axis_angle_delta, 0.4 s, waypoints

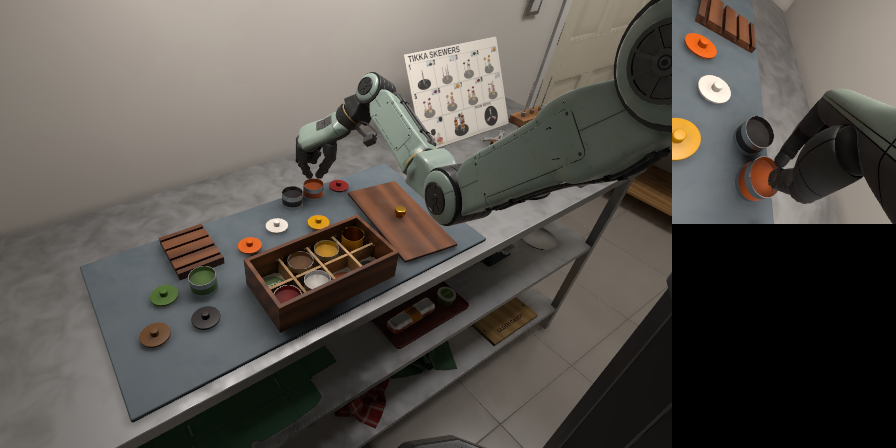R 610 -408 90, 10 -14 -99, 92 38 4, 0, tips 20 44 149, 22 68 150, 8 52 89, -13 48 80. Base. Camera 255 468 704, 24 -73 -64, -93 -35 5

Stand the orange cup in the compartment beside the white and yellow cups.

position: 0.5 -0.9 -0.3; rotation: -0.77 -0.64 0.06 0.6; thumb: 0.0 0.0 0.0; index: 0.0 0.0 0.0; middle: 0.0 0.0 0.0; ring: 0.0 0.0 0.0
base: 0.0 0.0 0.0
